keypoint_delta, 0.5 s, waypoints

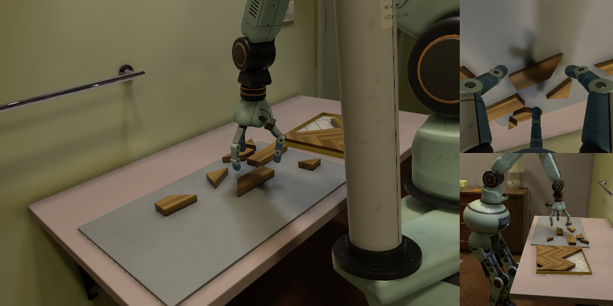R 20 391 861, -8 100 1, -99 -8 15, 105, tips 0 -60 147, 52 30 147, -52 30 147. Base. Camera 478, -4 40 92, 100 9 0

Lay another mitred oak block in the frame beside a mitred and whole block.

R315529419522491536513509457t500500500i501500501m500500500 B500500500
